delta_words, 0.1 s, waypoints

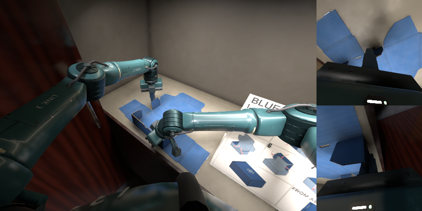R -18 473 305, -29 90 31, -71 2 -71, 3. L -33 449 549, 3 100 3, 99 -3 12, 0. Base. Head 12 42. Camera 507, 0 67 74, 100 0 0

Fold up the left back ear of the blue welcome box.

R right 1 down 14 near 2 tipnear 1 close 3 L right 16 down 6 near 15 tipnear 5 ccw 12 tipright 1 B500500500
